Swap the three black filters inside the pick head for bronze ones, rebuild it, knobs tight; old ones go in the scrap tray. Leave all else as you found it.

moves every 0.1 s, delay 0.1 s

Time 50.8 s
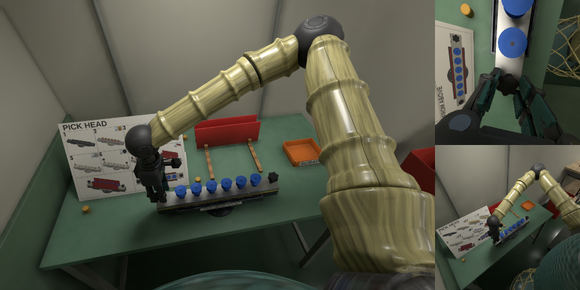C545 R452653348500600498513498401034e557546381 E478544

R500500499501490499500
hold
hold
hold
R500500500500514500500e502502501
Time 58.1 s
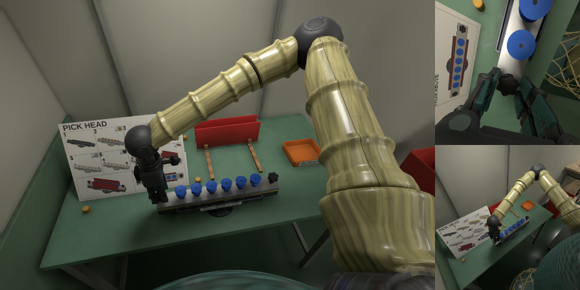C545 R452654348500600499521499402051e557547381 E478544

R500499500500500500500
hold
R500500500500514500500
R500500499500535500500
R499500499500547500500
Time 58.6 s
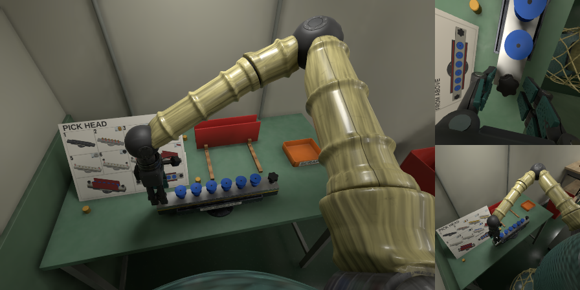C545 R453654348500600499496499400050e557546381 E478544

R499500500500550500500e497497499
R500500500500551500500
R500499500500551500500
R500499500500550500500e499497499
R500500500501550500500
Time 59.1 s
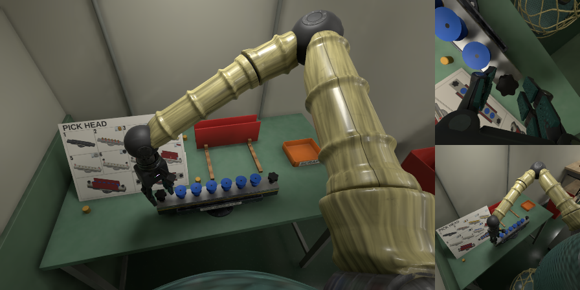C545 R453653348500600499415500447050e556543381 E478544

R500500500500551500500
R500499499500551500500
R500500499500551500500e498497499
R499500499500550500500
R499500500500550500500
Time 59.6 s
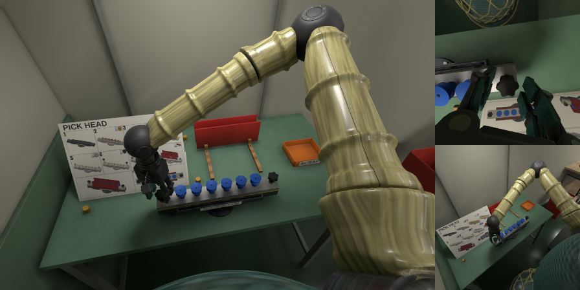C545 R453653348501600499409501541050e554541380 E478544

R500500500500551500500
R500499500501551500500e499496499
R500499500501550500500
R500500500500550501500
R500500500500551501500
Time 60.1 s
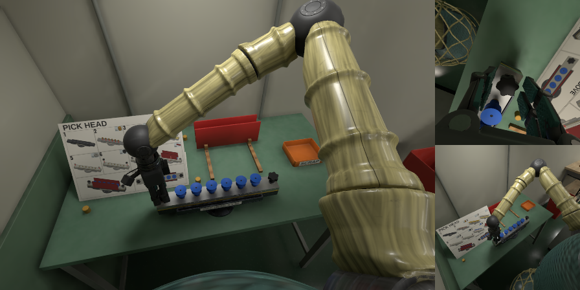C545 R453653348501600499483501598050e553538379 E478544

R500500499500551500500
R500500499500550500500
R499499500500550500500
R500499500500551500500e497493498
R500500500500551500500
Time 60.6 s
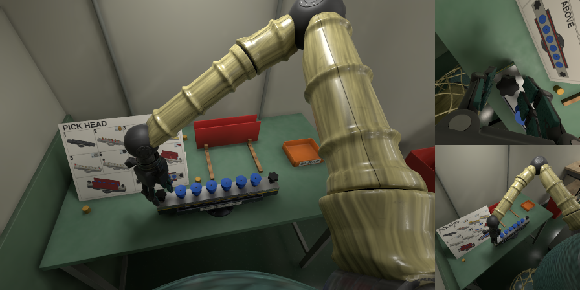C545 R453653348500600499572501569050e551533377 E478544

R500500500500551500500
R499500499500550500500
R500500499501550500500
R500500500501545500500
R500499500500530500500e499496498
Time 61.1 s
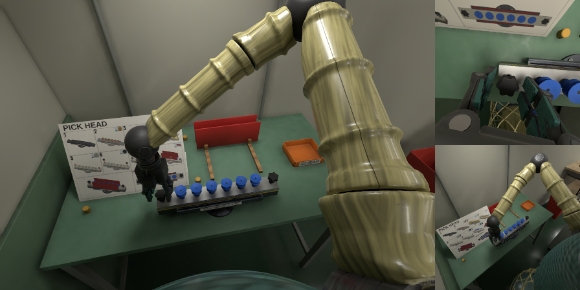C545 R453654348500600499598500482050e548528375 E478544

R500500500500514500460
R500500500500505500460
R500499499500501500460
R499500499500500500490
R499500499500499500490
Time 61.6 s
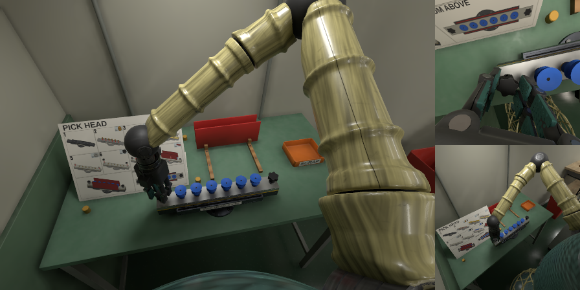C545 R453653348500600499595500469035e548527375 E478544

R499500499500499500490
hold
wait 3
R499500499500478500500
R499500499500456500500
R499500499500449500500
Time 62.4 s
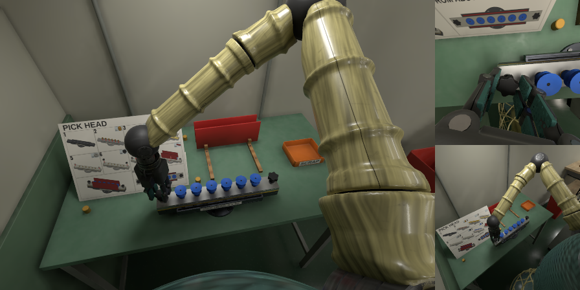C545 R453653348500600499600500501035e549529376 E478544

R499500499500449500500e506512505
R499500499500449499500
R499500499500448499500
R499500499500448499500
R499500499500449500500e504510503
